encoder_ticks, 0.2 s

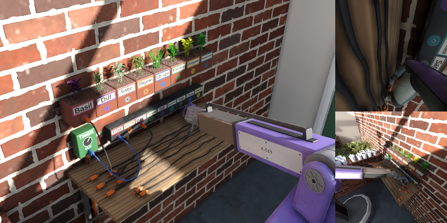R joints 21 71 220 -65 -29 8, 771 -394 11, -5 -82 -57, 100 -4 -4, 7, tips 15 29 122, 15 65 123, 6 37 87, -9 31 78, -18 32 70. Torso joints 711. Base. Camera -41 696 878, 58 -62 -53, -73 -68 0
2284,2855,220,1309,1721,2144,7,15,29,122,15,65,123,6,37,87,-9,31,78,-18,32,70,711,0,0,2048

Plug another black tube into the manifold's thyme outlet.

2284,2855,220,1309,1721,2145,4,15,32,122,16,62,122,6,37,87,-9,31,77,-18,33,70,711,0,0,2048
